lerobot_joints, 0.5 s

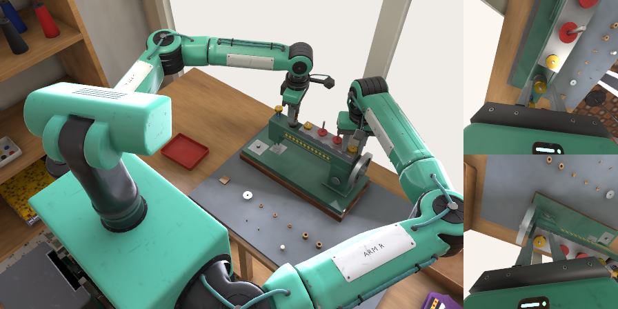R joints 94 27 -92 79 -87 90 -162, 684 -131 258, 0 0 -100, -57 82 0, 34. L joints 99 20 -99 76 100 -87 161, 680 79 266, -1 1 -100, -96 -28 1, 34. Torso joints 735. Base. Camera -33 -382 1068, 44 47 -76, 68 -73 -6
{"right_j1.pos": 93.6, "right_j2.pos": 26.7, "right_j3.pos": -92.1, "right_j4.pos": 79.2, "right_j5.pos": -87.0, "right_j6.pos": 89.9, "right_j7.pos": -162.0, "right_grip.pos": 31, "left_j1.pos": 98.8, "left_j2.pos": 20.0, "left_j3.pos": -99.5, "left_j4.pos": 76.0, "left_j5.pos": 99.6, "left_j6.pos": -86.6, "left_j7.pos": 161.1, "left_grip.pos": 31, "t1.pos": 735.0, "forward.pos": 0.0, "left.pos": 0.0, "turn_left.pos": 0.0}

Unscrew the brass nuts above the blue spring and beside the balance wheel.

{"right_j1.pos": 94.5, "right_j2.pos": 26.7, "right_j3.pos": -94.1, "right_j4.pos": 79.1, "right_j5.pos": -85.8, "right_j6.pos": 88.5, "right_j7.pos": -121.5, "right_grip.pos": 31, "left_j1.pos": 97.2, "left_j2.pos": 20.3, "left_j3.pos": -97.3, "left_j4.pos": 76.5, "left_j5.pos": 97.3, "left_j6.pos": -87.3, "left_j7.pos": 121.1, "left_grip.pos": 31, "t1.pos": 738.7, "forward.pos": 0.0, "left.pos": 0.0, "turn_left.pos": 0.0}
